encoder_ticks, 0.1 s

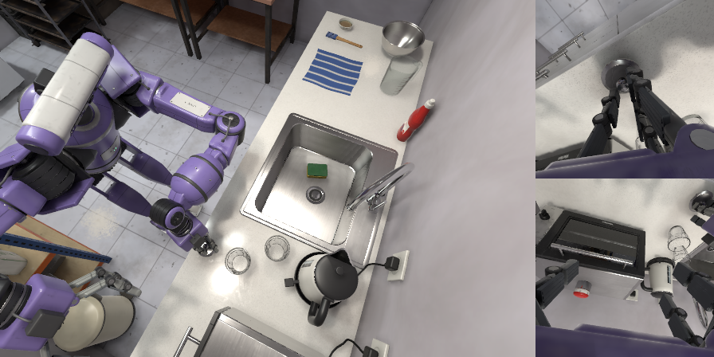R joints 145 115 -79 116 -80 88 -148, 525 -377 1261, 57 2 -82, -3 100 0, 128. L joints 109 30 -67 104 -114 94 -102, 537 -154 957, 30 -9 -95, 28 96 0, 18. Torso joints 403. Camera 779 -197 1844, -16 38 -91, 91 42 1
3696,3357,1150,3363,1134,3044,361,128,3284,2389,1291,3230,754,3121,890,18,403

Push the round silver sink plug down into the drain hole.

3696,3357,1150,3363,1134,3044,362,128,3294,2431,1314,3252,785,3133,872,12,403
